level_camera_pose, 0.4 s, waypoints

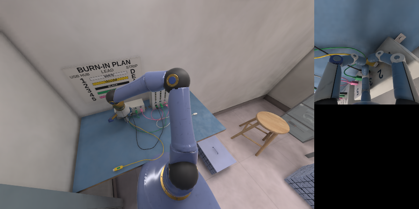R -214 602 445, 1 97 23, -38 -21 90, 10, tips 0 -10 130, 14 3 133, -14 4 132. Base. Camera 1419, 0 73 69, 100 0 0
R447650361501597523462479590010t500500500i500500500m500500500 B500500500

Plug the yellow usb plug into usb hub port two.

R446650362496596527464473589000i491499496m508499496
